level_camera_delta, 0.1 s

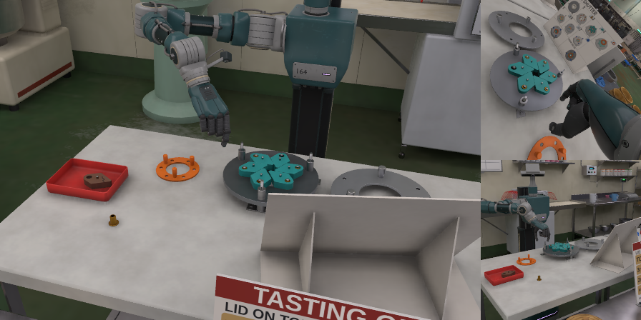R -48 590 1074, 3 100 3, 54 1 -84, 35, tips 15 13 124, 15 81 125, 6 44 74, -10 40 66, -22 39 60. Base. Camera 718, 1 52 85, 100 -2 0

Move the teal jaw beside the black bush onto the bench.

R537499503499494501501t500500500i500500500m500500500r500500500l500500500 B500500500
